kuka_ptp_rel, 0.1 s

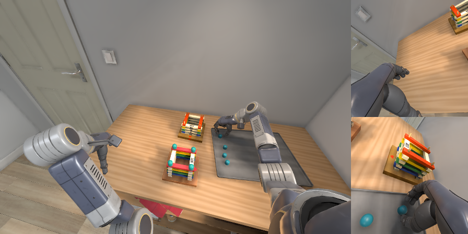R joints 46 56 -30 46 58 -81 -65, 590 -424 41, 0 0 -100, 77 64 0, 30, tips 15 25 124, 24 69 126, 6 69 125, -10 40 66, -21 39 60. L joints -39 45 36 120 -25 -116 -23, 456 143 203, 0 0 -100, -99 12 0, 96, tips 15 12 123, 21 -106 124, 4 -106 125, -13 -107 122, -28 -104 102. Torso joints 534. Base. Camera 116 -23 625, 75 -19 -64, -24 -97 0

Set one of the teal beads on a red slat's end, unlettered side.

R: PTP_REL {A1 -0.14, A2 -0.31, A3 0.04, A4 -0.53, A5 -0.06, A6 0.56, A7 -0.53}
R: GRIP(29.7)
